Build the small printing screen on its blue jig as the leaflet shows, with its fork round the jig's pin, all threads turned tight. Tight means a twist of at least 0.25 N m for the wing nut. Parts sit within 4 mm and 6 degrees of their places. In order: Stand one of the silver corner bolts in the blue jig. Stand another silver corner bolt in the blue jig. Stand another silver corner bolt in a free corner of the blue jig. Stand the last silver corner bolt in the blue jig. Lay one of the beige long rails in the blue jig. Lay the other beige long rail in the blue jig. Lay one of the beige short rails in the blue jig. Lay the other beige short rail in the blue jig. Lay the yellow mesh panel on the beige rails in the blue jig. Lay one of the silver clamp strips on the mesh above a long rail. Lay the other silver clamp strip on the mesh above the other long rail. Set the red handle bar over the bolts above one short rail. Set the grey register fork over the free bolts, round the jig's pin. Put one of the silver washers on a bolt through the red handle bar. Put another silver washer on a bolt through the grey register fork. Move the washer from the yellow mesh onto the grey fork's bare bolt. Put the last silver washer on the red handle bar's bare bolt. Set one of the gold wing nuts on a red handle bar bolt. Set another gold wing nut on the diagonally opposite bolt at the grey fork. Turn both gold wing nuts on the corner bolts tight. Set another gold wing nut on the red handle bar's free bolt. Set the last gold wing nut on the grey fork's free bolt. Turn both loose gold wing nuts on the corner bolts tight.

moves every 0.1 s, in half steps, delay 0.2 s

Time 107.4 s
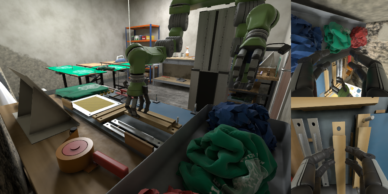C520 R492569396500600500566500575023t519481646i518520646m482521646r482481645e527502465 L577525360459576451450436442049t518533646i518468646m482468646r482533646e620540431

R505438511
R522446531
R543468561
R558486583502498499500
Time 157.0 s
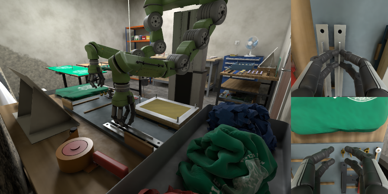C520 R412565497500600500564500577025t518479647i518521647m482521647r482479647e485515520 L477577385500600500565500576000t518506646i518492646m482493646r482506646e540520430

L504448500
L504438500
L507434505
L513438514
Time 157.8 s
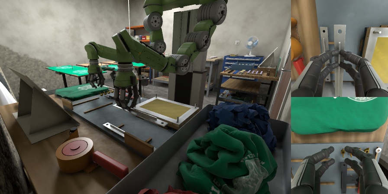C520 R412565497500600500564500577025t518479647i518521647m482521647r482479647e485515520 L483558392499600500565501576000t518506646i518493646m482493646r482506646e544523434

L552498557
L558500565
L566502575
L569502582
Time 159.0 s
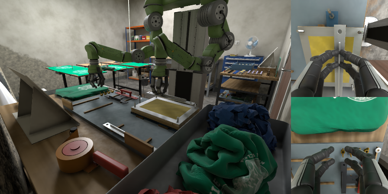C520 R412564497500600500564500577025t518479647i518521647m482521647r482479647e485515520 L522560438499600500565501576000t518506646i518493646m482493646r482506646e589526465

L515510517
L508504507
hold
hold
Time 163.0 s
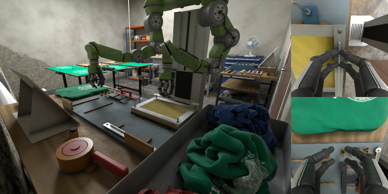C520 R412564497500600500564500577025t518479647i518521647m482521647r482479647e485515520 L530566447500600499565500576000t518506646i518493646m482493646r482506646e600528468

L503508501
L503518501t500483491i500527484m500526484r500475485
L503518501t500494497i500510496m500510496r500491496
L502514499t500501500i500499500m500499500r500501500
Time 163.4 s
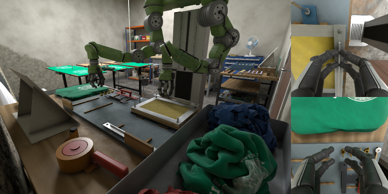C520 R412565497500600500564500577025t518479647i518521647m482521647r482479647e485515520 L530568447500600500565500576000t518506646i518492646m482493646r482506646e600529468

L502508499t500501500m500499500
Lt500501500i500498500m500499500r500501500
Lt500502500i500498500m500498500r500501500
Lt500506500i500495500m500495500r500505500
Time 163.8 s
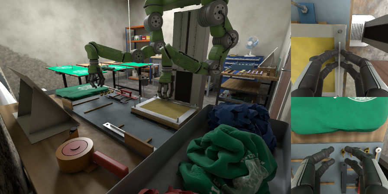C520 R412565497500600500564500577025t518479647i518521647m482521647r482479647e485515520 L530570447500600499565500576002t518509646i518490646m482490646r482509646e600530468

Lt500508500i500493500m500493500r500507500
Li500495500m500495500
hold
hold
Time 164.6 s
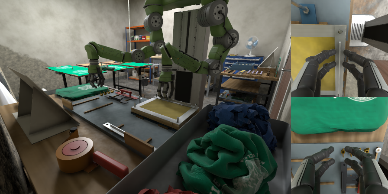C520 R412565497500600500564500577025t518479647i518521647m482521647r482479647e485515520 L529566447500600499565500576017t518517646i518484646m482484646r482516646e600528468

Re500502500 L459480449t500495498i500507497m500507497r500492497e446474484
L437492422t500501501i500498501m500498501r500502501
L422498405t500501501
L417500398
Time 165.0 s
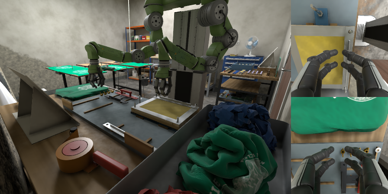C520 R412564497500600500564500577025t518479647i518521647m482521647r482479647e484515520 L521562437501600500565500576007t518512645i518489645m482489645r482510645e588524464

L417498398
L417498398499500503500
L417498398
L416496396
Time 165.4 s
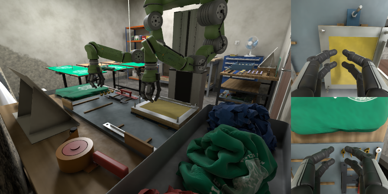C520 R412565497500600500564500577025t518479647i518521647m482521647r482479647e485516520 L502562415501600500565499576012t518514647i518486646m482486646r482514646e566522452

L416496396
L417498398
L423498406
L433500417
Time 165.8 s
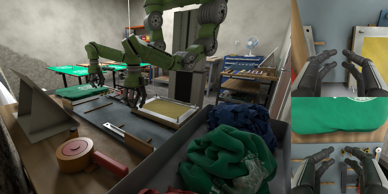C520 R412565497500600500564500577025t518479647i518521647m482521647r482479647e485516520 L484562393501600501565499576012t518514647i518486646m482486646r482514646e546515435

Re497502499 L448514434e449444451
L462528454
L479538475
L492538488
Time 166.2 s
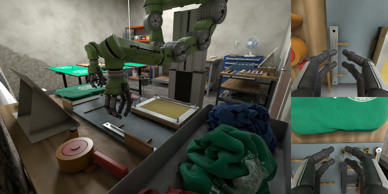C520 R412565497500600500564500577025t518479647i518521647m482521647r482479647e485516520 L472565379501600501565499576012t518514647i518486646m482486646r482514646e534503424

L501528497
L503516501
hold
hold
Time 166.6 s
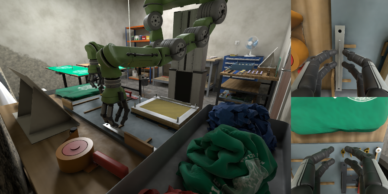C520 R412565497500600500564500577025t518479647i518521647m482521647r482479647e485516520 L471571377500600500565500576012t518514647i518486646m482486646r482514646e533503423

hold
hold
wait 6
Re497510499 L503510501e498512496
L503522501500498500500t500497500i500502500m500502500r500498500
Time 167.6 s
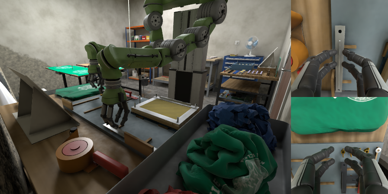C520 R412565497500600500564500577025t518479647i518521647m482521647r482479647e485516520 L470572377500600500565500576012t518514647i518486646m482486646r482514646e533503423

L503524501t500495500i500504500m500504500r500495500
L502514499t500495500i500504500m500504500
Lt500495500i500505500m500504500r500495500
Lt500495500i500505500m500504500r500495500
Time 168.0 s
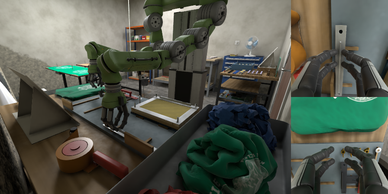C520 R412565497500600500564500577025t518479647i518521647m482521647r482479647e485517520 L470577377500600500564500577005t518510647i518489646m482489646r482511647e532505423

L504498503t500497500i500505500m500504500r500495500
Lt500495498i500507497m500506497r500494497
Lt500486492i500521489m500520489r500481489
Lt500477486i500532479m500531480r500469480
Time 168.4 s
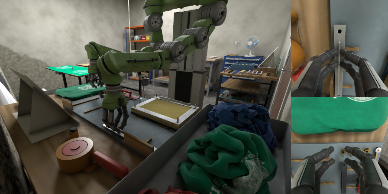C520 R412565497500600500564500577025t518479647i518521647m482521647r482479647e485517520 L470577377500600500564500577001t518508647i518491647m482491647r482508647e532505423

L504496500t500475485i500534477m500534478r500467478
L504484500t500476485
L503468501
L503450501m500532479
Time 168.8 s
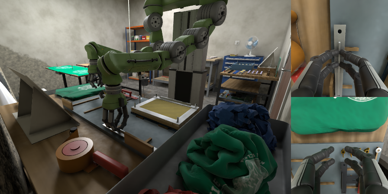C520 R412565497500600500564500577025t518479647i518521647m482521647r482479647e485517520 L471576377500600500564500577000t518506646i518492646m482493645r482506646e533506423

L504438503t500477486
L507434505
L512438510
L530460530502500499500
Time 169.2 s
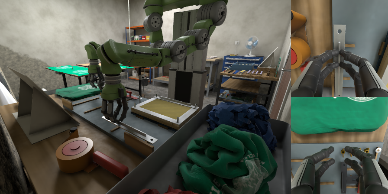C520 R412565497500600500564500577025t518479647i518521647m482521647r482479647e485517520 L471564378499600500564501577000t518506646i518492646m482493645r482506646e533504424

L548478552
L561492570
L566498577
L566504577
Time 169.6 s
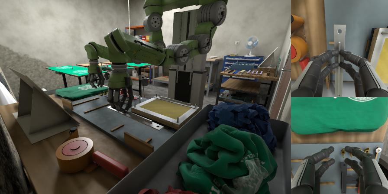C520 R412565497500600500564500577025t518479647i518521647m482521647r482479647e484517520 L479558387499600500564501577000t518506646i518492646m482493645r482506646e542511431

L562508572
Re497502499 L551514559501500497500e548520543
L540518545e537516531
L526514530e522512518
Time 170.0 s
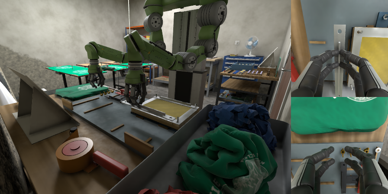C520 R412565497500600500564500577025t518479647i518521647m482521647r482479647e484517520 L492560402499600500564501577000t518506646i518492646m482493645r482506646e554519443

L515510517e511506508
Le503500501
hold
hold
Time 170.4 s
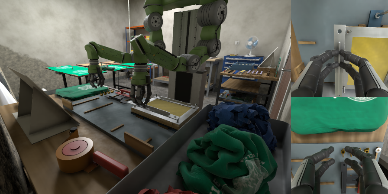C520 R412565497500600500564500577025t518479647i518521647m482521647r482479647e484517520 L495562406500600500564500577000t518506646i518492646m482493645r482506646e558521446

hold
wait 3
L507498505
L512500510
L518502518499502498500
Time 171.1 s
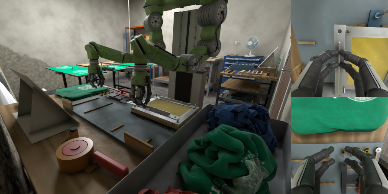C520 R412565497500600500564500577025t518479647i518521647m482521647r482479647e484517520 L495562407500600500564500577000t518506646i518492646m482493645r482506646e558521446

L520502523
L519502520497502499500
L513500514
L507500505
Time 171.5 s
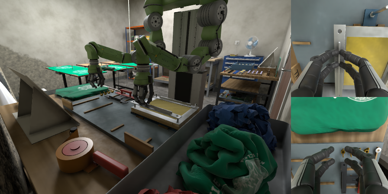C520 R412565497500600500564500577025t518479647i518521647m482521647r482479647e484517520 L499563411500600499565500576000t518506646i518492646m482493645r482506646e562522449

L503504501
L502508499
L503508501
L503508501
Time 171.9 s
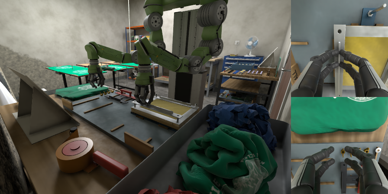C520 R412565497500600500564500577025t518479647i518521647m482521647r482479647e484517520 L499564411501600499565500576000t518506646i518492646m482493645r482506646e563523449

L503506501
hold
hold
hold
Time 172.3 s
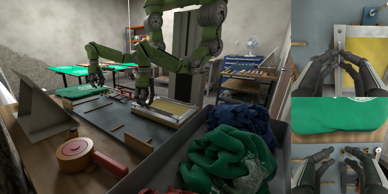C520 R412565497500600500564500577025t518479647i518521647m482521647r482479647e484517520 L499565411501600499565500576000t518506646i518492646m482493645r482506646e563524450

L503508501
L503518501502500499500t500482490i500527484m500525486r500475485
L502518499t500494497i500510496m500509496r500491496
L502512499t500501500i500499500m500499500r500501500
L502506499t500501500i500499500r500501500
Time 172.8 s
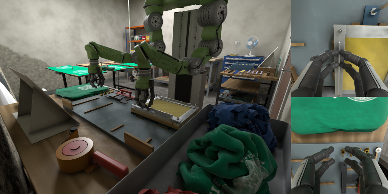C520 R412565497500600500564500577025t518479647i518521647m482521647r482479647e484517520 L499568411501600500565499576000t518506646i518492646m482492646r482507646e563525449

Lt500501500i500499500m500499500r500501500
Lt500502499i500498499m500499499r500501499
Lt500506500i500495500m500495500r500505500
Lt500507500i500493500m500493500r500507500
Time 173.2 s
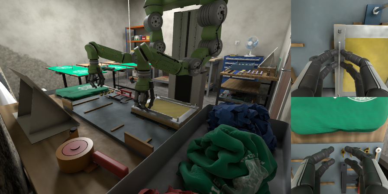C520 R412565497500600500564500577025t518479647i518521647m482521647r482479647e484517520 L499569411501600500565499576004t518509646i518490646m482490646r482509646e563526449

Li500495500
Lm500497500
Lt500501500
L503498501
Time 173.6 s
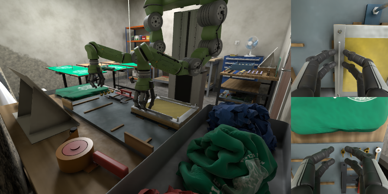C520 R412565497500600500564500577025t518479647i518521647m482521647r482479647e484517520 L499569411501600500565499576016t518516646i518484646m482484646r482516646e563526449

L503488501
L503476501
L502460499
L502450499
L503456501
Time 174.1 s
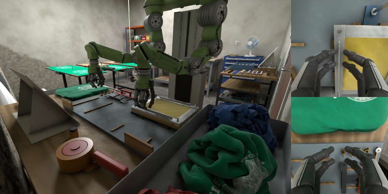C520 R412565497500600500564500577025t518479647i518521647m482521647r482479647e484517520 L499566411501600500565499576017t518516646i518483646m482483646r482516646e562524449

L503470501
L503484501
hold
hold
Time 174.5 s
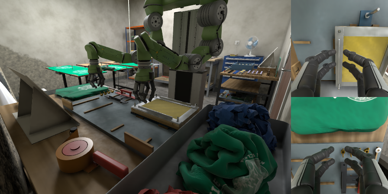C520 R412565497500600500564500577025t518479647i518521647m482521647r482479647e484517520 L499558411501600500565500576017t518516646i518483646m482483646r482516646e562520449

L502498499
hold
B496506500
B488517500
L509498500501500502500 B479529500
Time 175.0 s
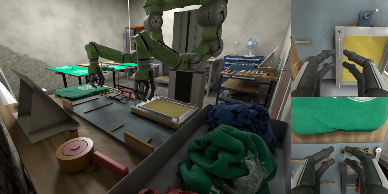C520 R412565497500600500564500577025t518479647i518521647m482521647r482479647e485517520 L499558411501600500565499576017t518516646i518483646m482483646r482516646e562519448

B472538500
B467545501
B464548501
B465548501
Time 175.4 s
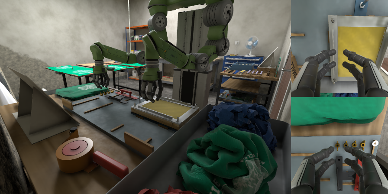C520 R428565496501600500564499577025t518479647i518521647m482521647r482479647e505517518 L515558410501600500565499576017t518516646i518483646m482483646r482516646e582520447

B469543500
B474536500
B481526500
B489515500
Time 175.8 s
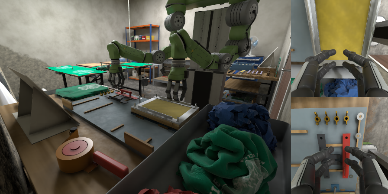C520 R454564493500600500564500577025t518479647i518521647m482521647r482479647e527517516 L541557408500600500565500576017t518516646i518483646m482483646r482516646e605519445

hold
hold
hold
hold
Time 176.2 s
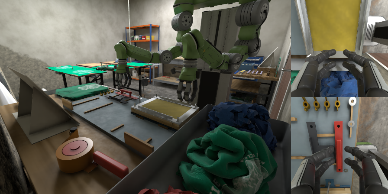C520 R461564493500600500564500577025t518479647i518521647m482521647r482479647e532517516 L548557407500600500565500576017t518516646i518483646m482483646r482516646e609519445

hold
hold
hold
hold
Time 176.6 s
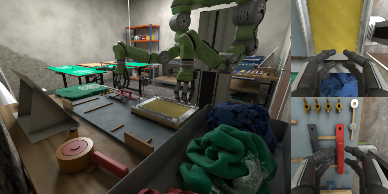C520 R459565493500600500564500577025t518479647i518521647m482521647r482479647e532517516 L547558407501600500565499576017t518516646i518483646m482483646r482516646e609519445

L498500501
hold
hold
hold
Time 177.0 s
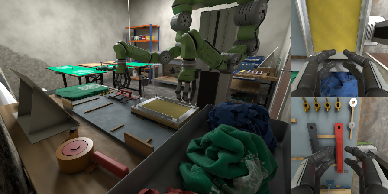C520 R460565493500600500564500577025t518479647i518521647m482521647r482479647e532517516 L547558407501600500565499576017t518516646i518483646m482483646r482516646e609519445

hold
hold
hold
hold
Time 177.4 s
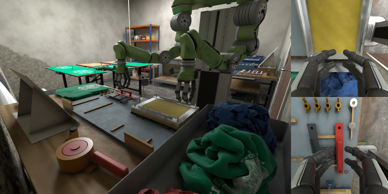C520 R460564493500600500564500577025t518479647i518521647m482521647r482479647e532517516 L547558407501600500565499576017t518516646i518483646m482483646r482516646e609519445

hold
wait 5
R500502504
R497508508500502500500
R498522505
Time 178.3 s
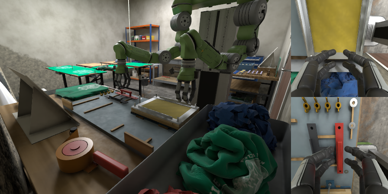C520 R460565493500600500564500577025t518479647i518521647m482521647r482479647e532517516 L547558407501600500565499576017t518516646i518483646m482483646r482516646e609519445

R501534502t500503500i500497500m500497500r500503500
R503532501t500505500i500495500m500495500r500505500
R503520501t500505500i500495500m500495500r500505500
R504508500499500503500t500505500i500495500m500494500r500506500
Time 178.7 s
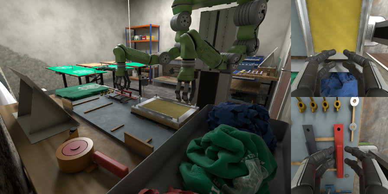C520 R459571494501600500565499576021t518482647i518519647m482519647r482481647e532520516 L547558407501600500565499576017t518516646i518483646m482483646r482516646e609519445

Rt500505500i500495500m500494500r500506500
Rt500503500i500495500m500494500r500506500
Rt500506498i500492497m500492497r500508497
Rt500515492i500478489m500479489r500522489
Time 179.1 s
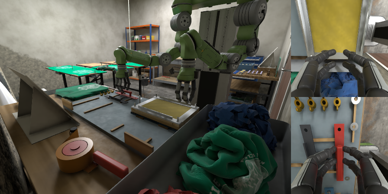C520 R459572494500600500565500576013t518486647i518515647m482514648r482485648e533521517 L547558407501600500565499576017t518516646i518483646m482483646r482516646e609519445

Rt500523487i500468481m500468481r500532481
R500496500t500521489i500470483m500470483r500530483 L504498500t500498500i500502500m500501500r500498500
R502480499t500523487i500467480m500467480r500533480 L509492496498498501500t500496500i500504500m500504500r500496500
R503464501t500524487i500466479m500466479r500534479 L513482489495498504500t500496500r500496500
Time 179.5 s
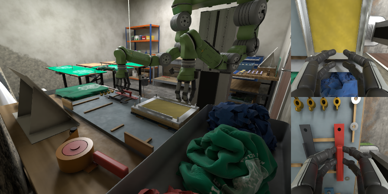C520 R459572494500600500565500576010t518488646i518513646m482513646r482487646e533521516 L547558407501600500565499576016t518516646i518484646m482484646r482516646e609519445

R503446501e497492499 L522468476491500509500t500496500i500504500m500504500r500496500e520486504
R504436500e492500497 L533456462486500512500t500497500i500504500m500504500r500497500e530482507
R508432494500504500500e489502496 L541452451483500515500i500503499m500502499r500497499e534490506
R519438484501508497500 L543450446479500517500t500491496i500513494m500513494r500486494
